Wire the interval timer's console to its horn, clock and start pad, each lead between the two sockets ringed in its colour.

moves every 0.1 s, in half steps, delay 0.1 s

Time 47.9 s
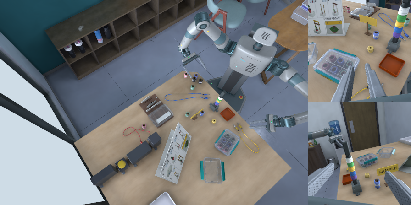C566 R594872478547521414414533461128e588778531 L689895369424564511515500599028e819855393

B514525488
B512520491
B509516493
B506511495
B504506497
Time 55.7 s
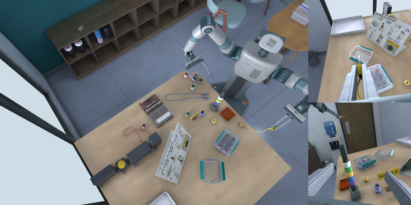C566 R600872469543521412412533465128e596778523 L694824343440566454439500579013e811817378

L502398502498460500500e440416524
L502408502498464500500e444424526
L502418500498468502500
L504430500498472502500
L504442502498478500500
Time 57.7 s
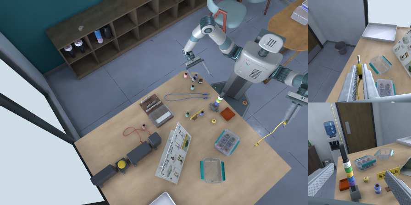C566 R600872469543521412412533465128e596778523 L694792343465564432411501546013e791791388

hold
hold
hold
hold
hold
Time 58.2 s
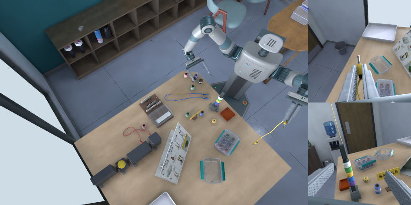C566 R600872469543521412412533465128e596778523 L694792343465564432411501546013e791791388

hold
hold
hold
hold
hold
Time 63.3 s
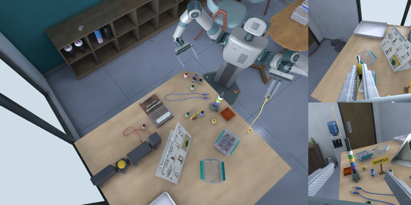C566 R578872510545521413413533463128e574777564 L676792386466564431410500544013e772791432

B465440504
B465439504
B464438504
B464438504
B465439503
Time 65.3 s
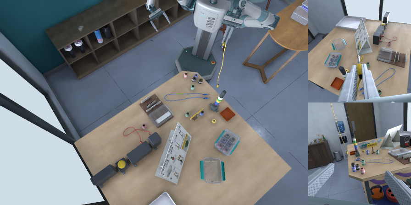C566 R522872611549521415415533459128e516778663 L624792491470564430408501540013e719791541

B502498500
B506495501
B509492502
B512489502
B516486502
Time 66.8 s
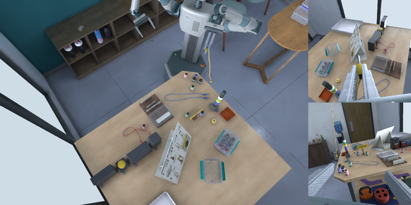C566 R484872593551521417416533457128e475778646 L590792476471564429407500538013e682791529

B545461505
B547459506
B549458506
B551457507
B552455507
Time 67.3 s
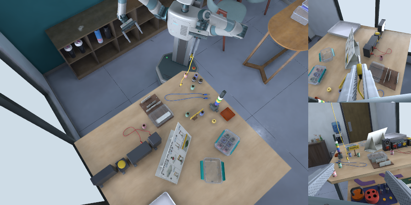C566 R454872578553521418417533455128e444778631 L562792464473564428407500536013e653791519

B553454507
B553454506
B554453507
B555452507
B556452507
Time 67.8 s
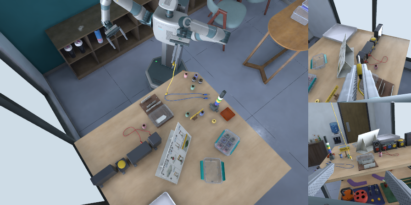C566 R419872560555521419418533453128e409778612 L531792448475564428406501533013e620791506

B556452507
B557451507
B556451507
B556452507
B555453507
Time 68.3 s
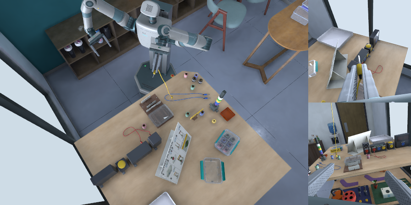C566 R383872540557521421419533451128e371778592 L498792431477564427405501530013e586791491

B554453507
B553453507
B553454507
B552456507
B550458506
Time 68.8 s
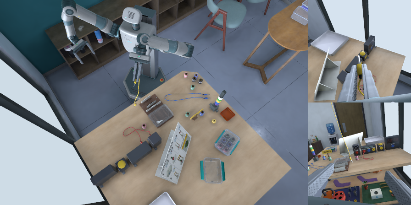C566 R349872520559521422421533448128e336778571 L467792414479564426404501528013e553791476

B548459506
B546460506
B544461506
B542463505
B540465505
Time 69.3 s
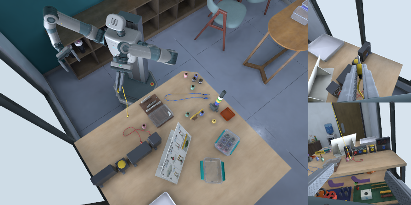C566 R320872501561521424422533447128e305778552 L440792398481564426403501526013e525791463

B537468505
B535470504
B532472504
B530474504
B527477504
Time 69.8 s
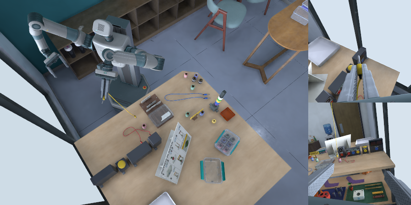C566 R297872486562521425423533445128e282777537 L419792385482564426403501524013e503791451

B524480503
B520482502
B517485502
B514487502
B511490501
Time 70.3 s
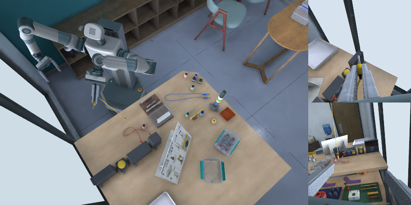C566 R284873476563521425424533444128e268777527 L406792377483564425403501523013e490791444

B508493501
B505496501
hold
hold
hold
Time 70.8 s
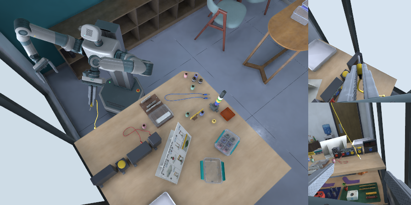C566 R279873473564521426424533444128e263778524 L402792375483564425403501522013e486791442

hold
hold
hold
hold
hold
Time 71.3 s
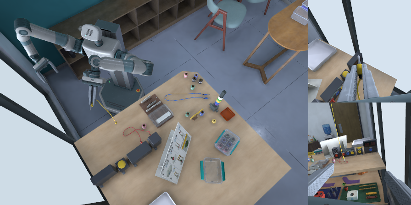C566 R280872473564521426424533444128e263778524 L403792375483564425403501522013e486791442

hold
hold
hold
hold
hold
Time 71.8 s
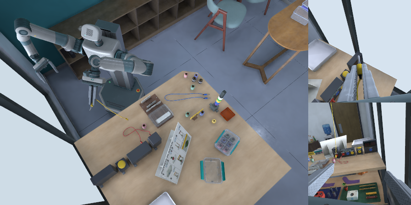C566 R280872474564521426424533444128e263778524 L403792375483564425403501522013e486791442

hold
hold
hold
hold
hold
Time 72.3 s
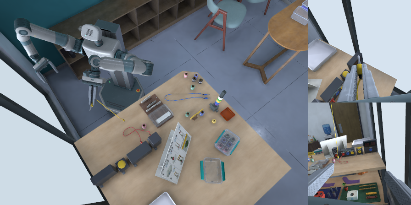C566 R280872474564521426424533444128e263778524 L403792375483564425403501522013e486791442

hold
hold
hold
hold
hold
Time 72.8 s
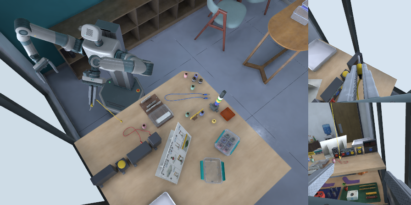C566 R280872474564521426424533444128e263778524 L403792375483564425403501522013e486791442

hold
hold
hold
hold
hold
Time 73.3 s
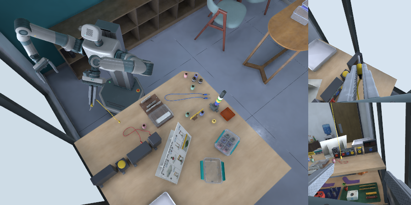C566 R280872474564521426424533444128e263778524 L403792375483564425403501522013e486791442

hold
hold
hold
hold
hold
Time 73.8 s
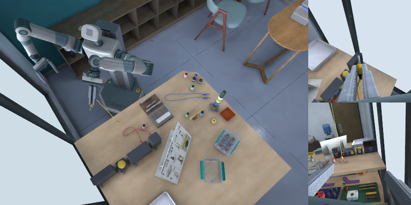C566 R280872474564521426424533444128e263778524 L403792375483564425403501522013e486791442

hold
hold
hold
hold
hold
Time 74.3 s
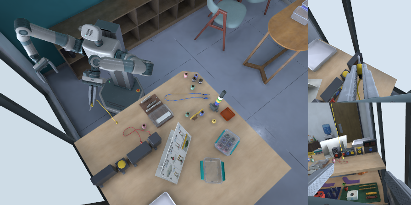C566 R280872474564521426424533444128e263778524 L403792375483564425403501522013e486791442

hold
hold
hold
hold
hold
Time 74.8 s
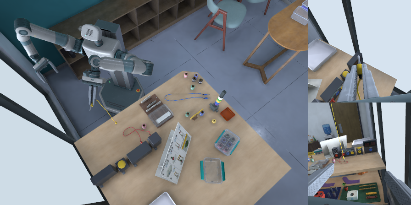C566 R280872474564521426424533444128e263778524 L403792375483564425403501522013e486791442

hold
hold
hold
hold
hold
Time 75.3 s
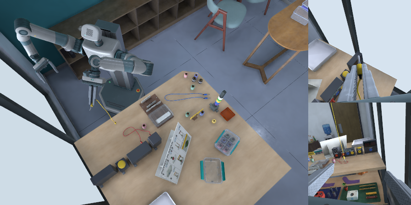C566 R280872474564521426424533444128e263778524 L403792375483564425403501522013e486791442

hold
hold
hold
hold
hold
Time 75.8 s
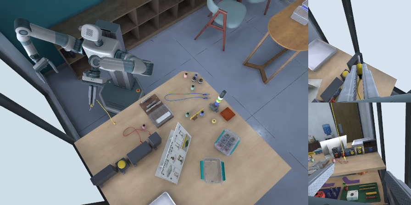C566 R280872474564521426424533444128e263778524 L403792375483564425403501522013e486791442

hold
hold
hold
hold
hold
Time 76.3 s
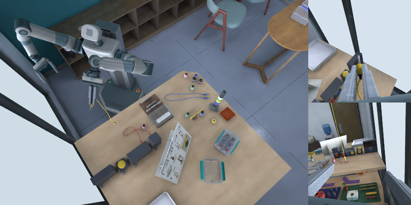C566 R280872474564521426424533444128e263778524 L403792375483564425403501522013e486791442

hold
hold
hold
hold
hold
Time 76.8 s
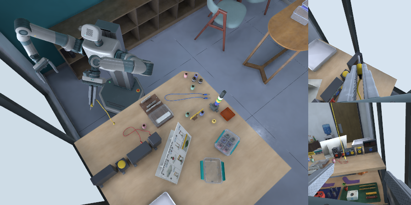C566 R280872474564521426424533444128e263778524 L403792375483564425403501522013e486791442

hold
L501496482498498500500
L501496460496498502500
L500496444494496502500
L502496440492496501500
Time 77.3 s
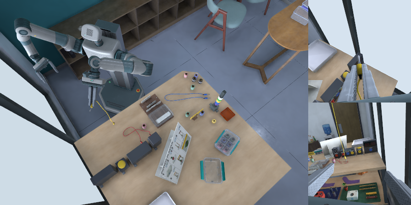C566 R280872474564521426424533444128e263778524 L403791372484564425402501522013e485791441

L502494442492496501500
L502494440492496501500
L501494428490494503500
L500494414490494503500
L499494402488494503500e466510474
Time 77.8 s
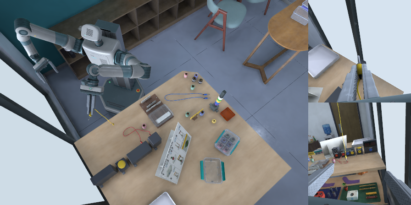C566 R280872474564521426424533444128e263778524 L403791357485559421402500518013e481794437

L499492398488494501500e462510473
L500492410488494501500e464510475
L501494426488494501500e467510478
L502494438490494501500
L500494444492496501500
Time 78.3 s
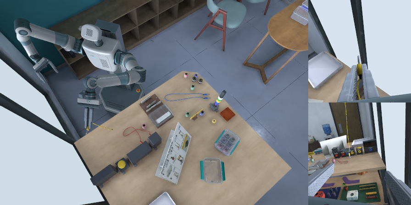C566 R280873473563521426424533444128e263778524 L402790335489553416401500514013e473796431

L500494444492496501500
L502500448
L501516460498496500500
L504540474504494500500
L505564488510492501500
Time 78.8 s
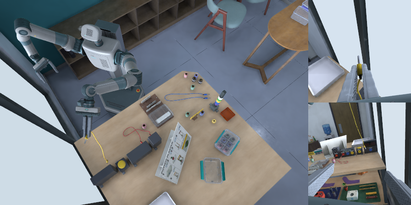C566 R280872474563521426424533444128e263778524 L402791322491549413401500511013e467798427

L506584498516492499500
L501594508518492499500
L497596518516490499500
L488594529514488499500e499516488
L479592543512486499500e495512490
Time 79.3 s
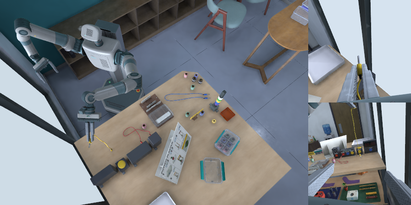C566 R280872474564521426424533444128e263778524 L402809321497558418400500504013e467803423

L470590554508486501500e491510491
L466582560506486500500
L477554545504490500500
hold
L500504506
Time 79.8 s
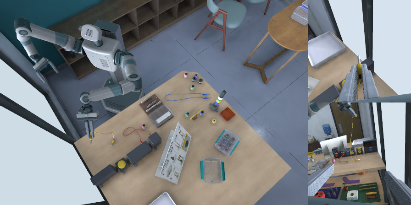C566 R280872474564521426424533444128e263778525 L395829331505562422400500493013e466805422

hold
hold
hold
hold
L504496502
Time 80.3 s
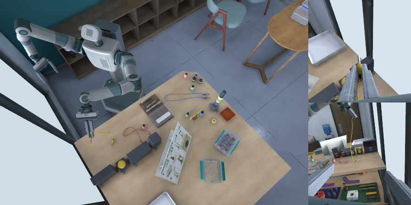C566 R280872474564521426424533444128e263778525 L395829332506563422400500493013e466805422

hold
hold
hold
hold
L488528525500494500500
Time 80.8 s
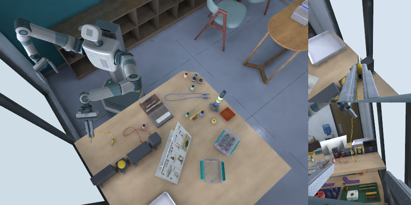C566 R280872474564521426424533444128e263778525 L395829332506563422400500493013e466805422

L475560548502488500500
L464584562502484500500
L464588562502482500500
L468596558502482500500e457516479
L474602554502482500500e455520479
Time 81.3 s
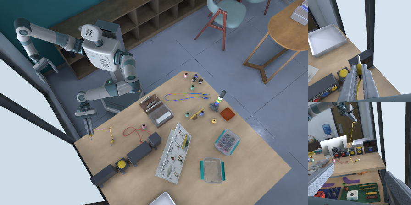C566 R280872474564521426424533444128e263778525 L390842341512563423401500484013e462807420

L483610547504482500500
L493614538502482500500
L514616527502480500500
L533616520502480500500e490550475
L553610516502480502500e507550478
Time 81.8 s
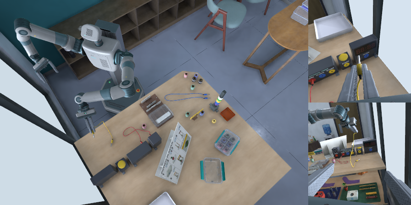C566 R279873474564521426424533444128e263778524 L387871351525564427405500468013e454817413

L567604513502480502500e521552481
L578598507504480502500e531554484
L582594504504482500500e537556487
L586590504504482500500e541552491
L588588504502482500500e545552493
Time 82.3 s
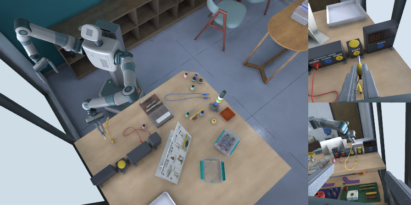C566 R280872474564521426424533444128e263777524 L401892353534566433411500455013e459826410

L588588502502482502500e542554495
L586588500502484502500e540554497
L581588492502486500500e538552499
L571586483502488500500e532552498
L560582472e524550498
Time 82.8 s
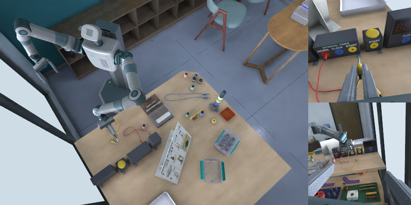C566 R280872474564521426424533444128e263778524 L420913353542567439417500444013e470838409

L550576465500496502500e516548497
L541566463e508542497
L533556464
L526544470500500500500
L520534477
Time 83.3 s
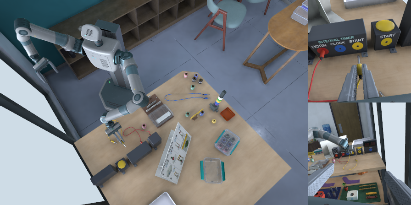C566 R280872474564521426424533444128e263777524 L431931345544567441420500440013e474848409

L513520487
hold
hold
hold
L511500485
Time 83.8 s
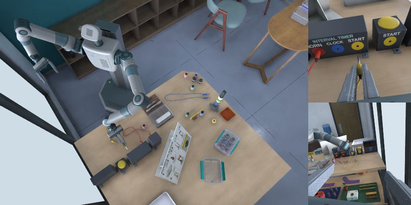C566 R280872474564521426424533444128e263777524 L434936341544567441420500440013e475851409

L524504470
L529506464500500502500
L524504468
L520500475
L517498479
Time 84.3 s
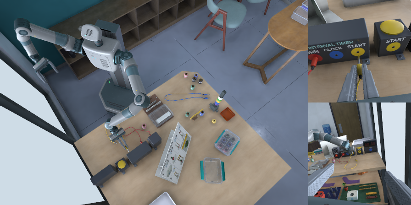C566 R280872473564521426424533444128e263777524 L439937335544568441420500440013e476852409

L515498481
L515498481
L517498479e498496500
L520498475
L522498473
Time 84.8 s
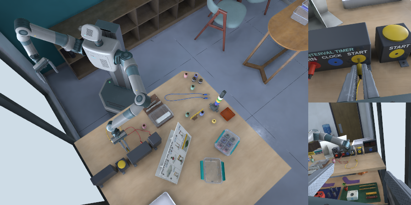C566 R280872474564521426424533444128e263777524 L442937330544568441420500440013e477853410

L526498468
L529498464
L533498458
L529498462
hold
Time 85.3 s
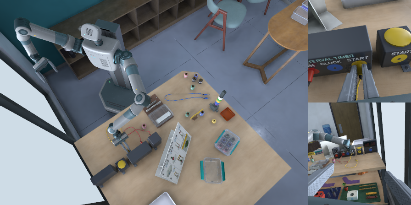C566 R279872474564521426424533444128e263778525 L445937326543570443420501440013e478853410

L513496483
L507496492
L502496500
L500496506
L500496506
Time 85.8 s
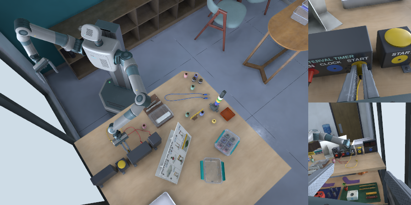C566 R280873473564521426424533444128e263778524 L445937326543569442420500440013e478853410

hold
hold
hold
hold
L498496506498500498515
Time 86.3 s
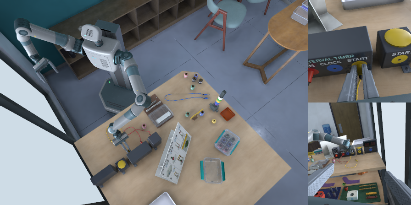C566 R280872473564521426424533444128e263777524 L445937326543568441420500440013e478853410

hold
hold
L500496502500500500500
L500494502
L491474513
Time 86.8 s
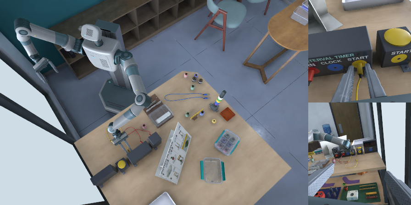C566 R280872474564521426424533444128e263777525 L444937327544568441420500441028e478853410

L478450527500498500500
L451440543500492500500e468468492
L426446553500484500500e435470482
L404462560500476500500e404482473
L394480561500472498500e380498470
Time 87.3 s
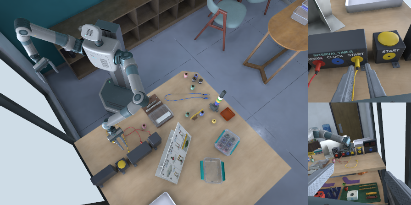C566 R280872474563521426424533444128e263777525 L434927335547568443423499436028e474848409

L388490560500468498500e370508473
L388492560500468498500e363512479
L388490560498468500500
L390492561498470500500
L396498559500470500500e362506503
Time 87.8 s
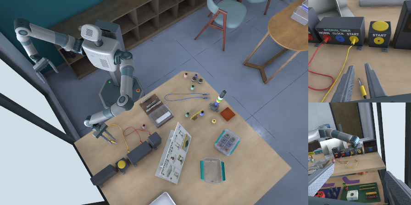C566 R280873473564521426424533444128e263777524 L408924348560567456442500419028e446848404

L406504552500472500500e369506509
L437526536500476500500e399522509
L469550520500482500500
L497560508500488500500
L508552501500492500500
